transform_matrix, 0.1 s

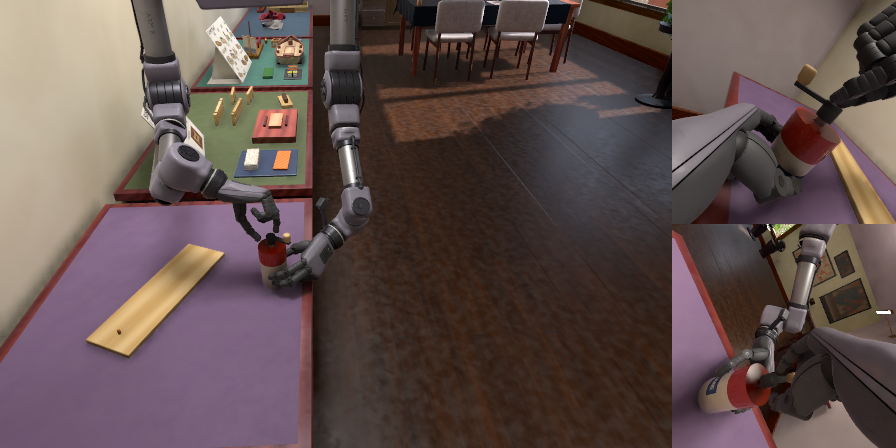R 377 -46 151, 40 25 -88, -18 97 19, 16, tips 15 25 124, 22 69 126, 5 43 74, -11 40 65, -27 38 59. L 374 -33 41, -18 -91 -38, -98 19 0, 54, tips 15 -14 124, 24 -83 125, 5 -83 126, -12 -43 56, -28 -40 51. Base. Camera 1152 -79 706, -79 20 -58, 24 97 -1
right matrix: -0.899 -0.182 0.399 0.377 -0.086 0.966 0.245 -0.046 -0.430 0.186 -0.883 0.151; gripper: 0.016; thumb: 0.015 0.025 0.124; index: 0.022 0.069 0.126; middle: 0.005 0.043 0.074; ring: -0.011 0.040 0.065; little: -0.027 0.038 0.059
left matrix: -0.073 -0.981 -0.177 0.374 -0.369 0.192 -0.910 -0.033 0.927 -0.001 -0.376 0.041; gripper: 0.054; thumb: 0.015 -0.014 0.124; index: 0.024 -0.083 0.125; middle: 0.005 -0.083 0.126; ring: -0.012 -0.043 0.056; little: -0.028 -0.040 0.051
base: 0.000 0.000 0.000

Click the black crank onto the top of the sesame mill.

right matrix: -0.899 -0.182 0.399 0.383 -0.086 0.965 0.246 -0.058 -0.430 0.187 -0.884 0.154; thumb: 0.016 0.025 0.124; index: 0.023 0.068 0.126; middle: 0.005 0.044 0.073; ring: -0.012 0.040 0.066
left matrix: -0.073 -0.981 -0.177 0.375 -0.368 0.192 -0.910 -0.033 0.927 -0.001 -0.375 0.041; gripper: 0.040; thumb: 0.020 -0.059 0.108; index: 0.023 -0.059 0.121; middle: 0.004 -0.059 0.119; little: -0.027 -0.039 0.051
